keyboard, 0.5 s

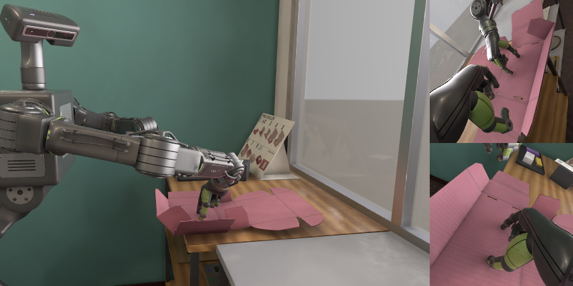R -38 427 1099, -29 96 -4, -14 0 99, 40, tips 17 10 125, 16 87 126, 7 44 72, -10 41 63, -21 40 58. L -150 350 1235, 16 98 -10, -77 19 61, 27, tips 16 -18 106, 16 -76 107, 6 -44 74, -10 -40 66, -22 -39 60. Base. Camera 444, 0 17 98, 100 -2 0

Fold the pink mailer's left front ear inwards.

R> a1 z7 ring 0 -1 1 little 0 -1 1 L> a48 f14 s19
